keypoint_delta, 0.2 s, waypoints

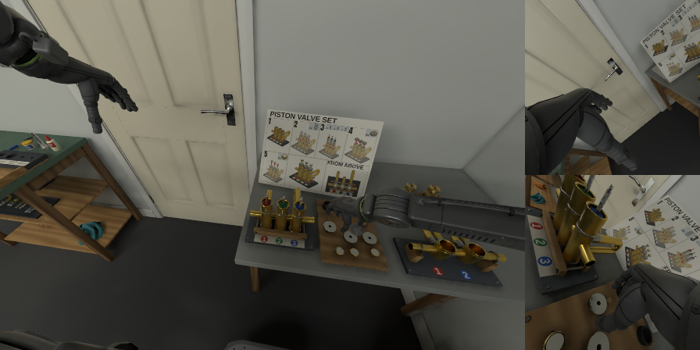R 226 495 322, 0 100 0, -42 0 91, 36, tips 12 6 105, 12 72 106, 6 37 62, -8 34 56, -18 33 50. L -303 173 362, 0 100 0, -15 0 -99, 81, tips 13 10 103, 18 -89 104, 3 -90 105, -11 -90 102, -24 -88 86. Base. Camera 559, 0 68 73, 100 0 0

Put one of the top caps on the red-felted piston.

R499513509494499493505499507t500500500i500500500m500500500r500500500l500500500 L500500501500501499500501499 B500500500
